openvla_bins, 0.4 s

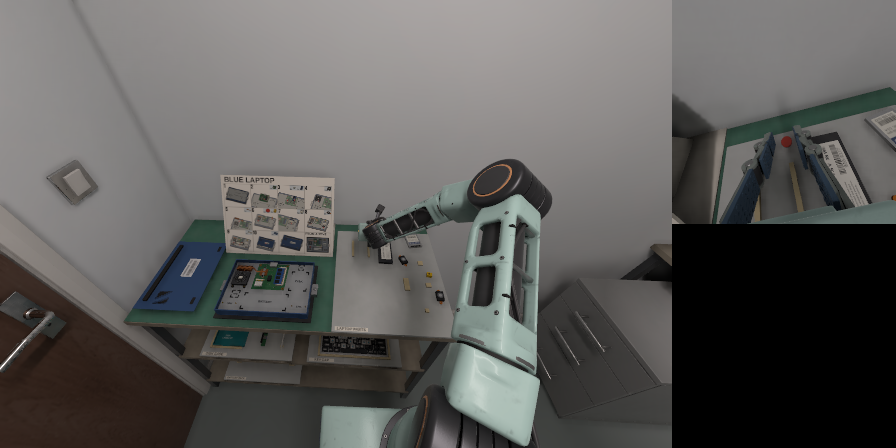R 130 25 990, 4 -2 100, 100 3 -4, 33. Base. Head 2 43. Camera 753, 0 -73 -68

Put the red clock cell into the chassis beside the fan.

128 134 144 130 128 128 62 128 128 128 128 128
